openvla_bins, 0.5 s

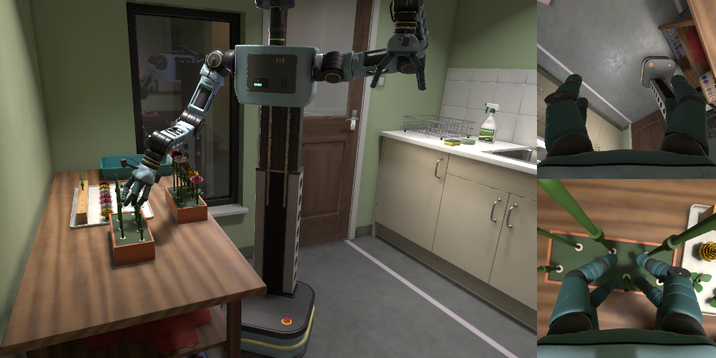R -459 77 1221, -45 89 -1, -54 -26 80, 22, tips 19 -19 131, 19 19 131, -19 19 131, -19 -19 131. L 367 -270 1044, -3 96 29, -96 -11 24, 112, tips 19 66 131, 19 -66 131, -19 -66 131, -19 66 131. Base. Camera 578, 3 -96 -29

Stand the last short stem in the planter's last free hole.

121 80 155 122 132 140 50 128 128 128 128 128 128 128 128 128 128 128 128 128 128 128 128 128 128 255 128 128 128 128 128 128 128 128 128 128 128 128 128 128 128
